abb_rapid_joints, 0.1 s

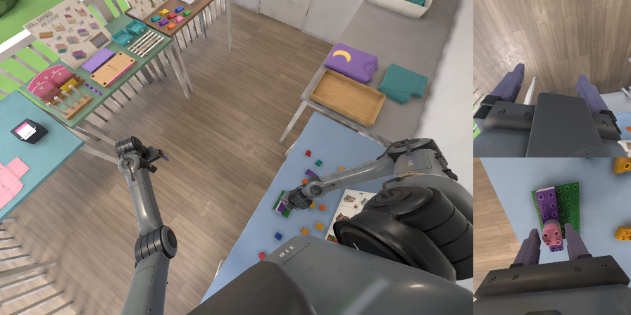R joints 3 65 -80 117 -21 -50 -13, 104 -284 847, 0 0 -100, -91 -42 0, 44. L joints 32 -3 -4 61 -3 -93 8, 607 188 980, 0 0 -100, 0 -100 0, 94. Torso joints 705. Base. Camera 205 -28 1730, 27 -17 -95, -53 -85 0
T_ROB_R: MoveAbsJ [3.5,65.5,-79.5,116.7,-20.5,-50.1,-13.0], vmax, fine, tool0;
T_ROB_R: g_MoveTo 44.3;
T_ROB_L: MoveAbsJ [32.2,-3.0,-4.4,61.1,-3.1,-93.4,8.4], vmax, fine, tool0;
T_ROB_L: g_MoveTo 94.0;
Set_torso [705.5];
Set_base [0.0,0.0,0.0];

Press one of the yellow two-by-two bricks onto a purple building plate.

T_ROB_R: MoveAbsJ [3.5,66.4,-79.3,118.2,-21.2,-50.6,-12.3], vmax, fine, tool0;
T_ROB_L: MoveAbsJ [32.2,-3.0,-4.4,61.0,-3.1,-93.3,8.4], vmax, fine, tool0;
Set_base [-0.1,0.0,0.0];
